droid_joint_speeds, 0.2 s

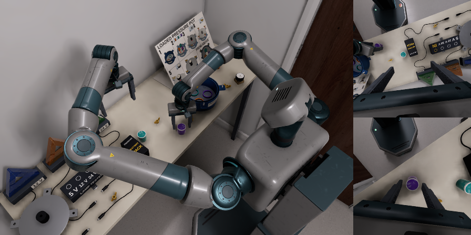R joints 97 12 -106 107 -88 74 -55, 510 30 55, 0 0 -100, 52 85 0, 68. L joints 119 43 -101 92 -69 99 -132, 612 285 323, 0 0 -100, 0 100 0, 128. Torso joints 699. Base. Camera -99 546 1189, 47 -37 -80, -63 -78 -1

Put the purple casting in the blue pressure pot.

[-0.08, -0.01, -0.05, -0.02, -0.09, -0.04, 0.01, 0.47, 0.00, 0.00, 0.00, 0.00, 0.00, 0.00, 0.00, 0.00, 0.000, 0.000, 0.000, 0.00]
